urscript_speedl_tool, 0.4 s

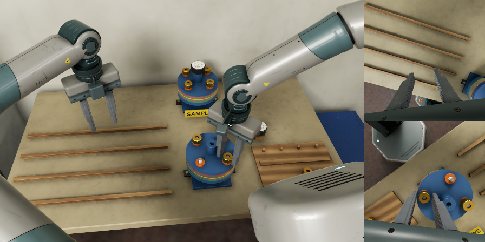R 124 708 532, 0 100 0, -79 0 61, 38. L -222 626 590, 0 100 0, 86 0 51, 50. Camera 1688, -1 73 69, 100 1 0

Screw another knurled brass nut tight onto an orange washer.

speedl(in_tool([0.000, -0.002, -0.017, 0.00, 0.00, 0.00]), a=5) # right
rq_move(179) # right
speedl(in_tool([0.000, 0.000, 0.000, 0.00, 0.00, 0.00]), a=5) # left
rq_move(155) # left
